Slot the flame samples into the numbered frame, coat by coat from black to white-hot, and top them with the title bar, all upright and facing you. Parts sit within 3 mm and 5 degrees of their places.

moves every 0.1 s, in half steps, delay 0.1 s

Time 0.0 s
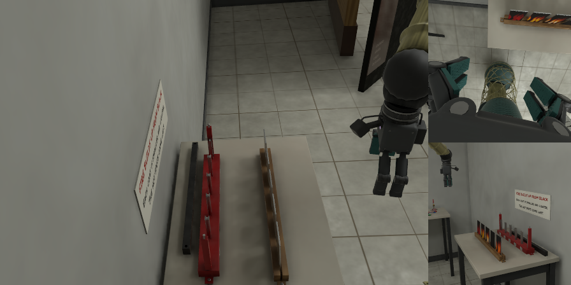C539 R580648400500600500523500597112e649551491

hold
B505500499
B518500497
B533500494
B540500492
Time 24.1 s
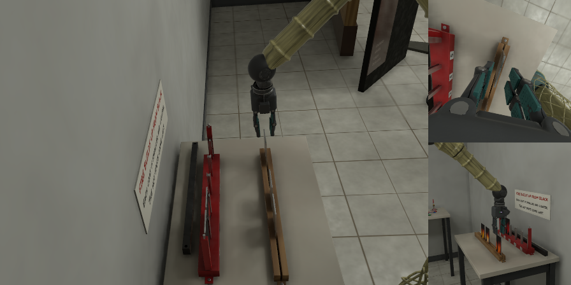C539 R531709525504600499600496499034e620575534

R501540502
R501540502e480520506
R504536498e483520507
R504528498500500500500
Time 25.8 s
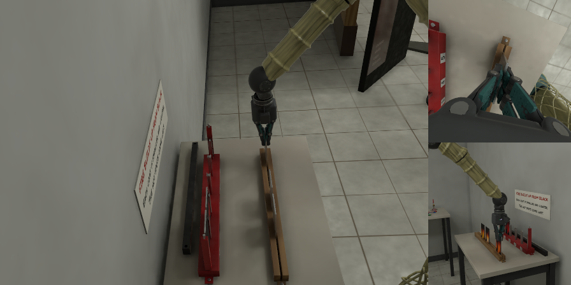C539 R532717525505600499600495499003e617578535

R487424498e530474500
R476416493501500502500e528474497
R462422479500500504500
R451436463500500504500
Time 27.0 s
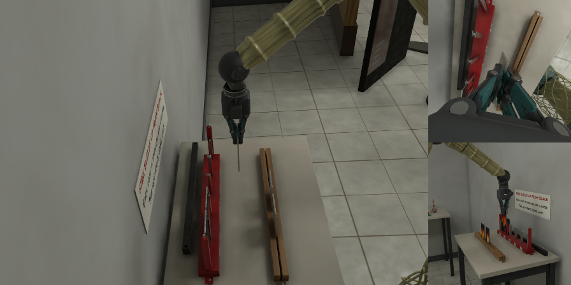C539 R504687485500600500600500499003e607572509

R436488430e453526450
R428492445e451536458
R429502468e451544472
R436510486
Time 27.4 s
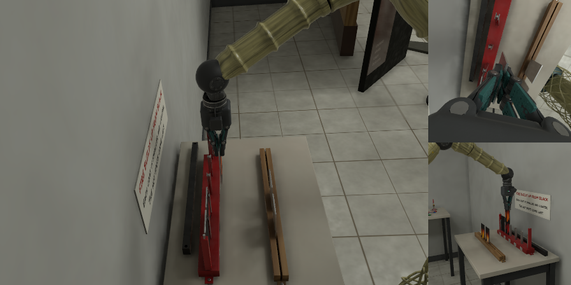C539 R489686473501600500600499499003e596579499

R455516497
R475518500
R489514501
R498508501
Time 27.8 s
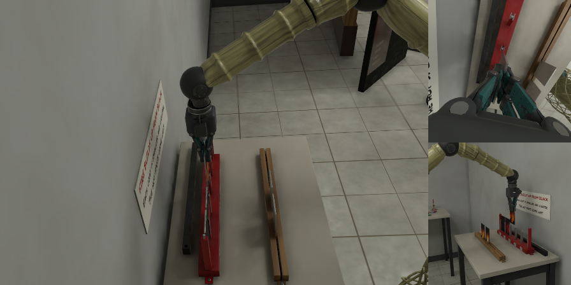C539 R482689473500600500600500499003e591585497

hold
hold
hold
R501508497
R501516497
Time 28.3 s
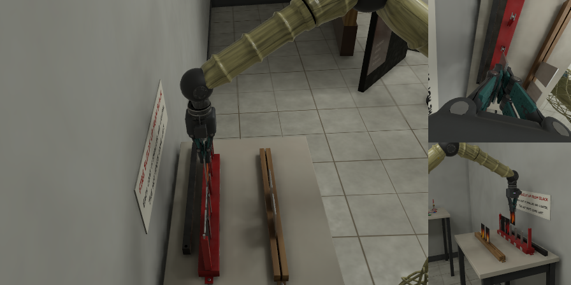C539 R482690473500600500600500499003e590585497

R501520497
R500518500
R500524500
R501534497
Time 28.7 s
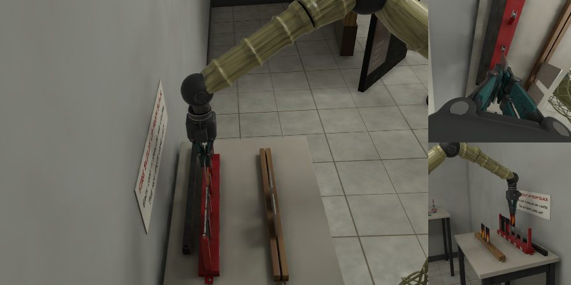C539 R482695472500600500600500499003e589587496

R501548497
R501556497e483526507
R502562499e482530509
R502560499e483528507
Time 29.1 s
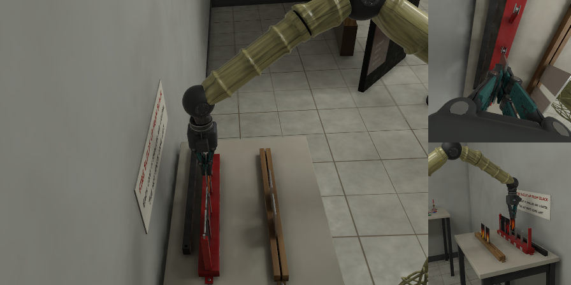C539 R482705472500600500600500499003e586592496

R501546497e484524504
R501532497
R501520497
R501514497
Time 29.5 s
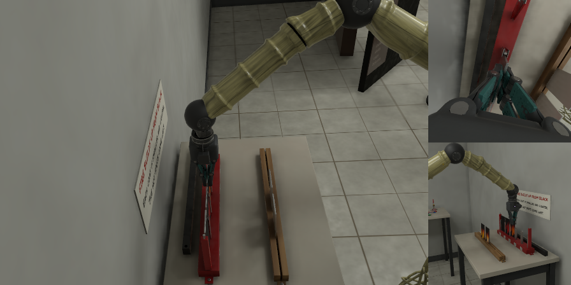C539 R482715473500600500600500499003e583596497

hold
hold
R501502497500500500528
R501500497
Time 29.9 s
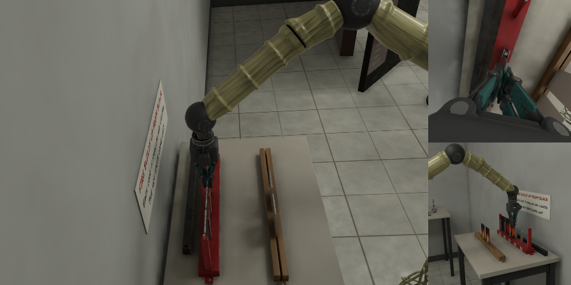C539 R482715473500600500600500499003e583596497

hold
hold
hold
hold
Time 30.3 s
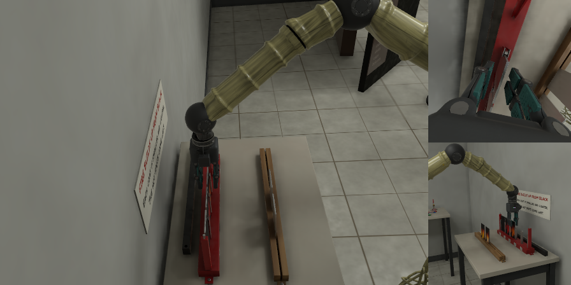C539 R482715472500600500600500499034e583596497

hold
hold
R500492500
R502484499
R504466498
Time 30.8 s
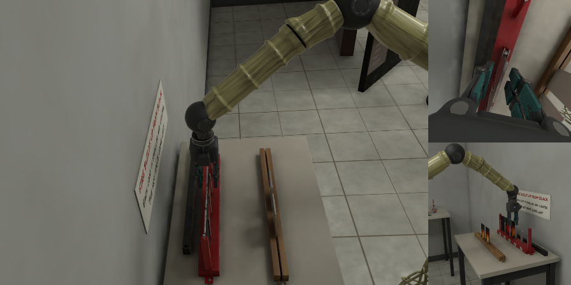C539 R482714472500600500600500499034e584595497

R506452494
R520442487499500498500
R541446478e532454501
R560460468501500497500e539448497
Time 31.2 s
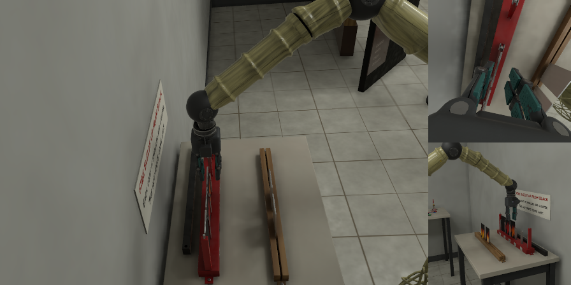C539 R487703470500600499600500499034e589587496

R575480458e540448490
R586496450501500497500e539448484
R590504448500500496500e538452482
R593508449e535456481
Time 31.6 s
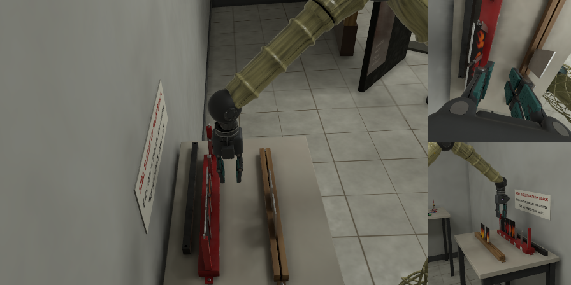C539 R508701458502600500600498499034e598575493

R591510450500500496500e534462479
R586518452
R577524457498500496500
R559526466
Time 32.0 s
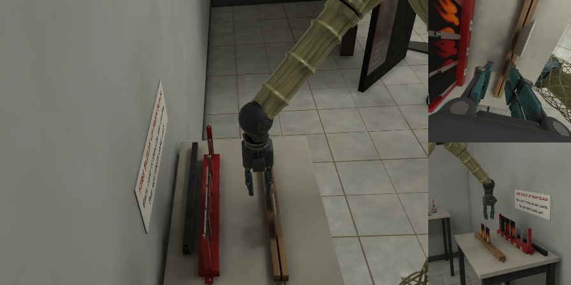C539 R524704449503600500600497499034e605568487

R542526478
R523520488
R509512495
R504506498501500497500
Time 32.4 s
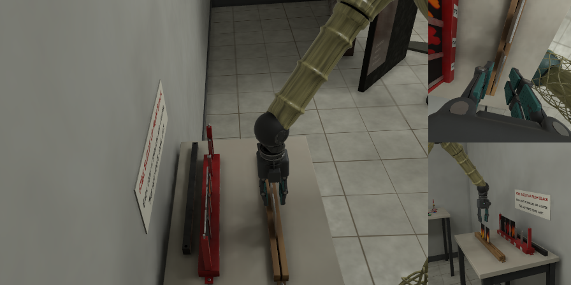C539 R530709446504600499600496498034e605567484

hold
hold
R500500500
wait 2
R500514500500500500486e490508507
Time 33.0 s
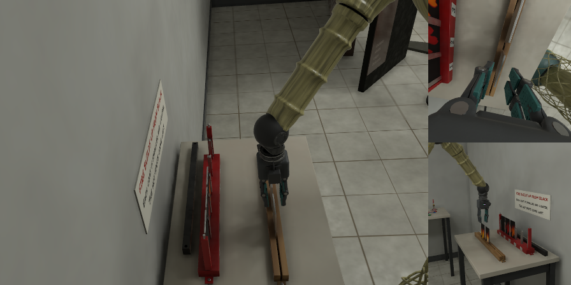C539 R530709446505600500600495498034e605567484

R502530499
R501540502
R500542500
R502534499
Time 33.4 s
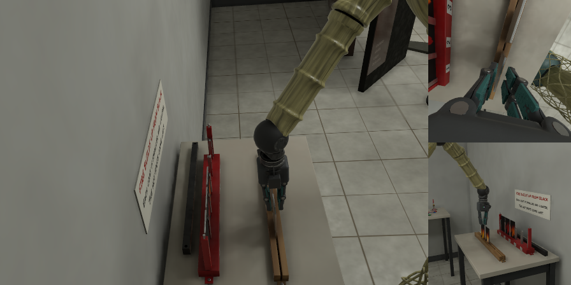C539 R530717446505600500600495499020e600571483

R503526501498500501500
R501514502
R500504500
hold
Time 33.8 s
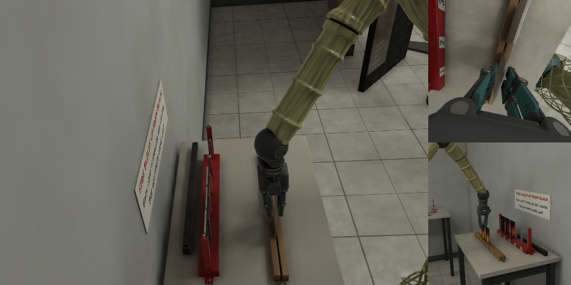C539 R530721446505600499600495499020e599573483

R501498497500500500480
hold
hold
R500500500
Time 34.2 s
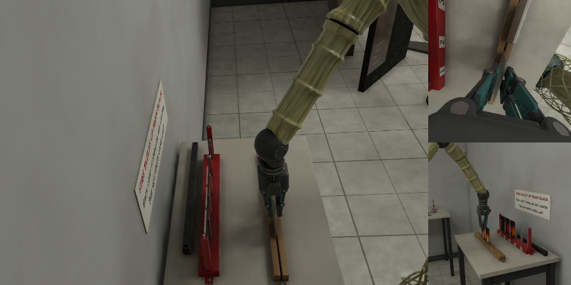C539 R530721446505600499600495499003e599573483

hold
hold
R500494500
R500484500
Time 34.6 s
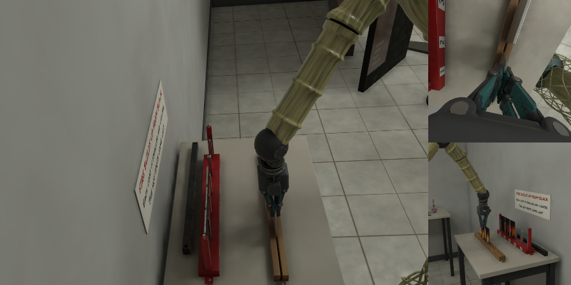C539 R530720446505600499600495499003e599573483

R498464501e516484509
R496444500e525478514
R488426502501500502500e532472513
R478418505e534472513
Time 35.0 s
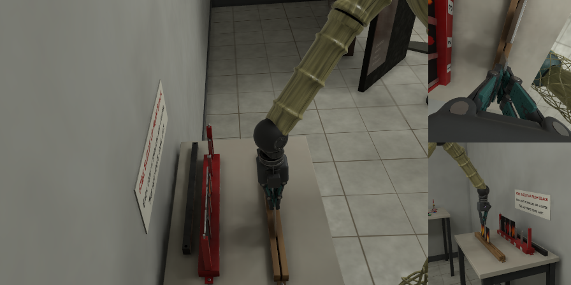C539 R528706447504600499600496499003e604568486

R465422514499500503500e525480518
R452436530500500504500e515490524
R446454551500500504500e506500533
R444468570500500504500e498510539
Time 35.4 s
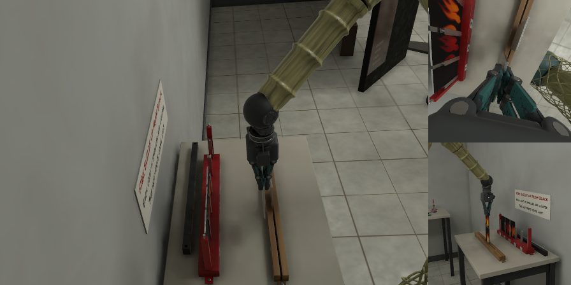C539 R518694455501600499600499499003e608565491

R449474584e498514548
R456476591e499514550
R458480595501500502500e498516551
R458482595e497520549
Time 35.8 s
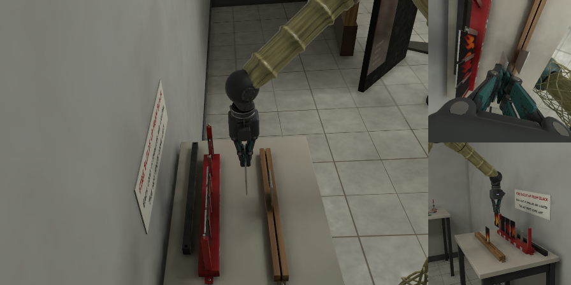C539 R509689473500600499600500499003e608569503

R453482591e491524543
R447484583e483530536
R435488566e471538522
R428494547e462544509
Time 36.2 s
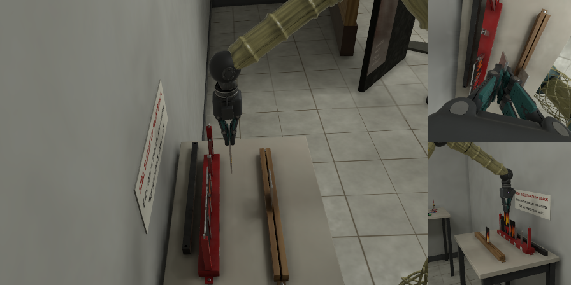C539 R495685492500600499600500499003e604576511

R428504527e457546496
R438512510e458542488
R458516502e469532489
R477516499e481520494
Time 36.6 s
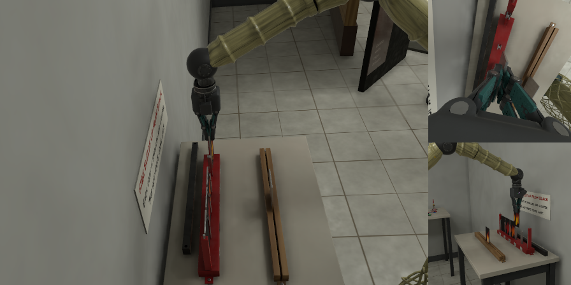C539 R484688495501600499600499499003e595585510

R492512498e492510498
R498508496
hold
R499502498
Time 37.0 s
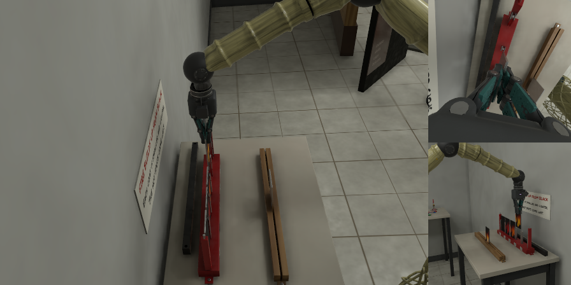C539 R483690495500600499600500499003e594587510

hold
hold
R502498499
hold
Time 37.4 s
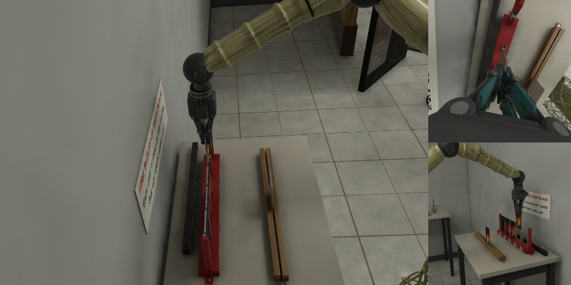C539 R483690495500600499600500499003e593587510

hold
hold
R500502500
R500506500500502500500
R500512500
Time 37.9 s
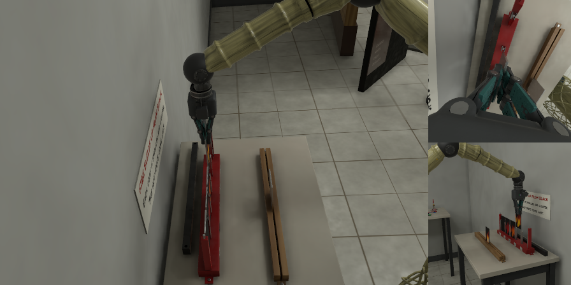C539 R483691495500600499600500498003e593587510

R499518498
R499526498
R502532499
R502546499
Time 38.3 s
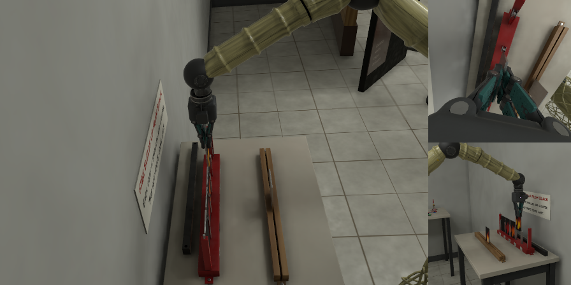C539 R483697495500600499600500498003e592589509

R500558500e484526508
R500562500
R500558500
R502546499
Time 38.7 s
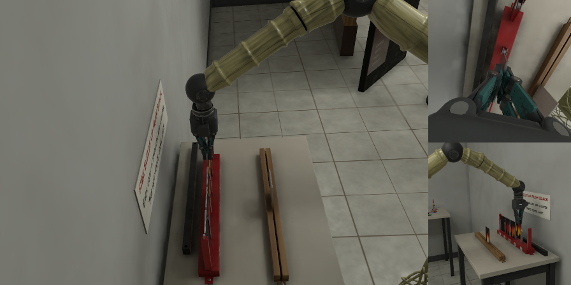C539 R483710495500600499600500498003e588595510

R501528497
R502518499
R500514500
hold
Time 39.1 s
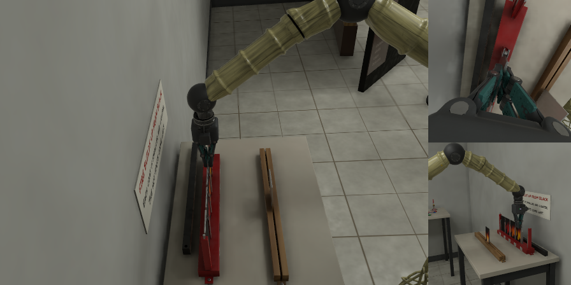C539 R482714495500600499600500498003e586597510

R502504499
hold
hold
R500502500499500498528
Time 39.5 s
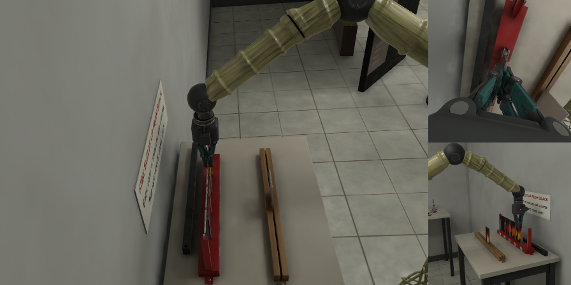C539 R483714495500600499600500498003e586597510

R500500500
R500500500500500500500
hold
hold
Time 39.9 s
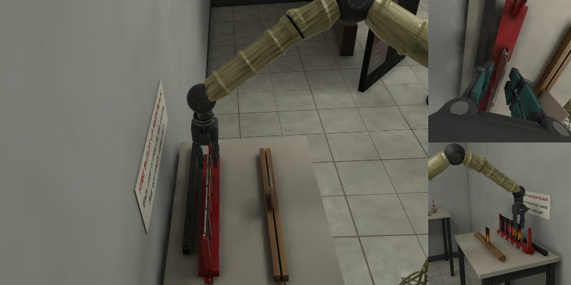C539 R483714495500600499600500498034e586597510

hold
hold
hold
R502492499
R502484499
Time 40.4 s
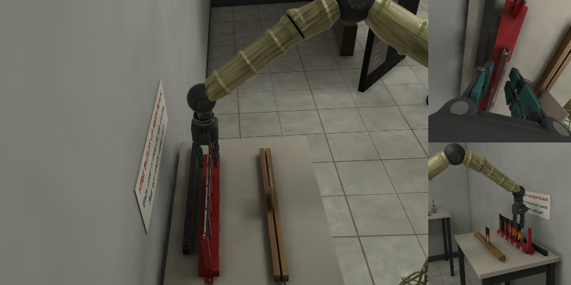C539 R483714495500600499600500498034e587597510

R504468498
R509454495e517476502
R521444489e527464504
R539446479e534452500
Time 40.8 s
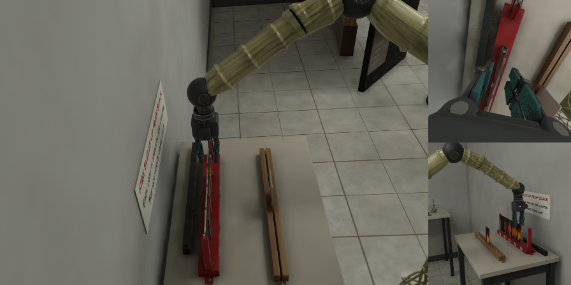C539 R484706494500600499600500498034e591591510

R559462471501500497500e538446496
R575482462e542446494
R586498457500498496500e541448492
R592504456e540450490
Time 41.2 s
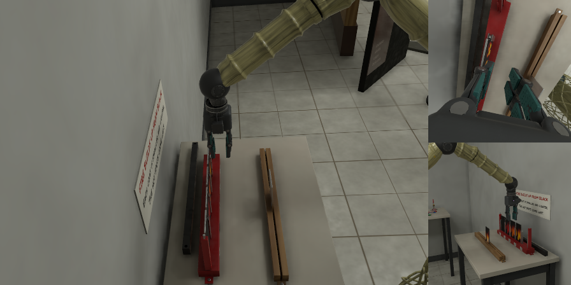C539 R498700488501600499600499498034e600579509

R594508455500500496500e539454488
R594512455500500496500e535460486
R587518459e530466484
R578524463500500496500e521476484
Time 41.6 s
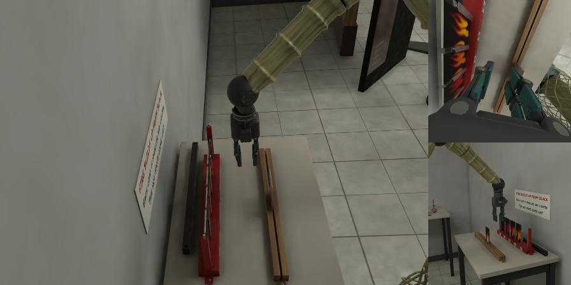C539 R518702478503600500600497499034e608569505

R559528471
R539526479
R521520489
R509512495
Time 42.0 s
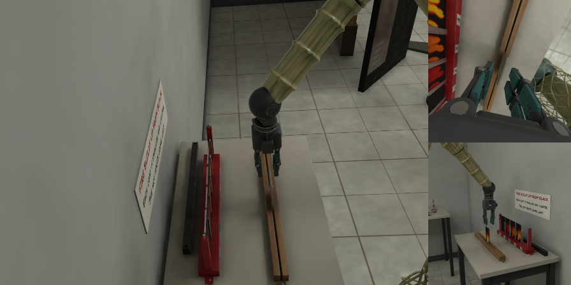C539 R530708472504600500600496498034e609567502

R504506498
hold
hold
hold
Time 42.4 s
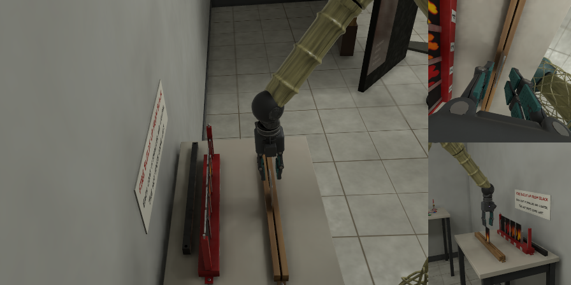C539 R530709472504600499600496498034e609568502

R500514500500500500486
R502530499
R502542499
R503542501e477522503
